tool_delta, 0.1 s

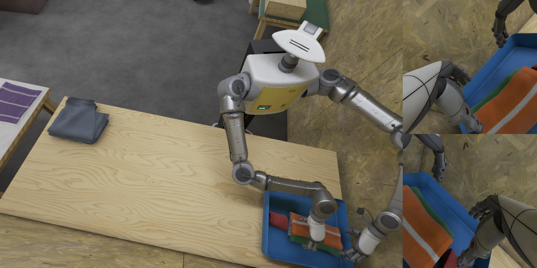R 574 969 -46, 0 100 -4, 2 -4 -100, 94, tips 10 -4 134, 25 107 135, 7 106 135, -12 107 131. L 753 969 -90, 0 100 -4, 48 4 88, 94, tips 10 4 134, 25 -107 135, 7 -106 135, -12 -107 131. Base. Camera 1150, 7 90 42, 100 -8 0

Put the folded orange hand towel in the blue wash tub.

R475481476499499495509t499494499i500505500m500506500r500505500 L529512476501500498509t499506499i500496500m500494500r500495500 B500500500
